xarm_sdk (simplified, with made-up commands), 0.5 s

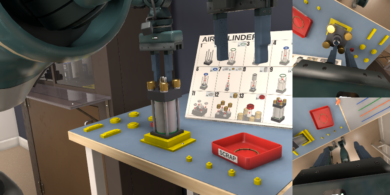R 362 -248 251, 1 0 -100, -23 -97 0, 78. L 472 53 175, 0 1 -100, -18 98 1, 26. Base. Camera -113 -530 310, 65 73 -22, 73 -68 -8
right.set_servo_cartesian([361.5, -247.8, 251.1, 179.9, -0.6, -13.5])
right.set_gripper_position(601)
left.set_servo_cartesian([471.6, 53.3, 174.6, 179.7, 0.1, -169.7])
left.set_gripper_position(202)
base.move(0.0, 0.0, 0.0)

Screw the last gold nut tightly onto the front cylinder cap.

right.set_servo_cartesian([361.5, -247.4, 251.0, 179.9, -0.6, -13.5])
left.set_servo_cartesian([471.3, 53.5, 175.2, 180.1, 0.5, -105.7])
